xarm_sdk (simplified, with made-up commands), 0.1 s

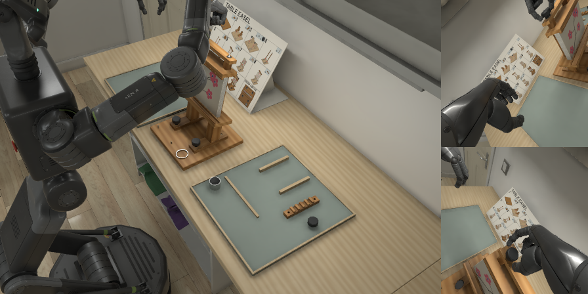R 553 37 1232, -14 4 -99, 85 53 -10, 13, tips -2 27 124, 33 66 125, 7 45 70, -10 42 61, -22 41 57. L 497 344 1191, 0 0 -100, -87 50 0, 37, tips 15 -21 124, 21 -73 125, 4 -73 125, -12 -73 122, -27 -75 109. Base. Camera -40 -1010 1887, 37 61 -70, 85 -53 0
right.set_servo_cartesian([552.9, 37.4, 1232.2, -174.5, -6.0, 121.3])
right.set_gripper_position(115)
right.move_thumb(-1.7, 27.4, 124.0)
right.move_index(32.6, 66.1, 125.0)
right.move_middle(6.5, 44.6, 69.8)
right.move_ring(-9.8, 42.2, 61.5)
right.move_little(-21.9, 40.8, 56.7)
left.set_servo_cartesian([497.2, 344.2, 1190.6, 180.0, 0.1, -120.1])
left.set_gripper_position(326)
left.move_thumb(15.0, -21.1, 124.3)
left.move_index(21.0, -72.9, 125.4)
left.move_middle(3.7, -72.8, 125.4)
left.move_ring(-12.0, -73.4, 121.8)
left.move_little(-27.2, -75.2, 109.5)
base.move(0.0, 0.0, 0.0)

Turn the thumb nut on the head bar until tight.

right.set_servo_cartesian([552.8, 37.3, 1232.2, -174.5, -6.0, 121.3])
right.set_gripper_position(18)
right.move_thumb(1.0, 36.4, 123.9)
right.move_index(30.8, 58.1, 124.1)
right.move_middle(6.5, 44.6, 69.0)
right.move_little(-21.5, 40.8, 56.4)
left.set_servo_cartesian([497.3, 344.3, 1190.5, 180.0, 0.2, -120.1])
left.set_gripper_position(328)
left.move_thumb(14.9, -21.2, 124.3)
left.move_index(21.0, -72.3, 125.4)
left.move_ring(-11.9, -73.8, 121.9)
left.move_little(-27.6, -75.0, 109.4)
base.move(-0.2, 0.1, 0.0)
